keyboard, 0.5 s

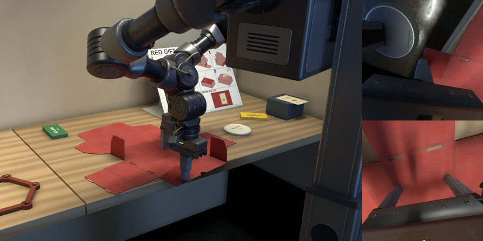R 8 576 1318, 0 100 0, 73 0 -69, 110. L 32 565 1127, -1 100 1, -76 -1 65, 0. Base. Camera 590, 1 33 94, 100 -4 0

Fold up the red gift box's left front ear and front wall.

L> a22 r23 s20 e2
